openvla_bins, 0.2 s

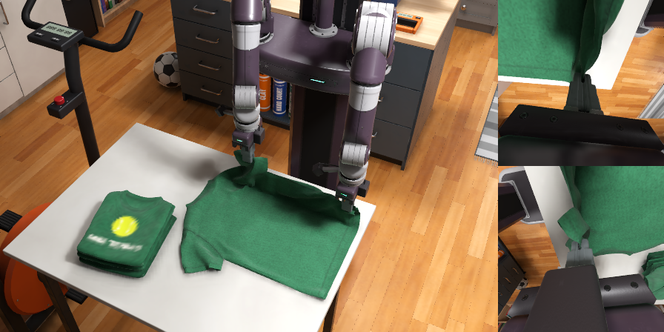R -2 -27 1545, 3 68 73, -42 68 -61, 3. L 271 107 1483, 7 63 77, 46 -71 54, 3. Base. Camera 1984, -1 -72 -69

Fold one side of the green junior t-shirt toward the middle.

117 150 119 132 118 116 0 125 135 126 132 129 127 0 128 128 128
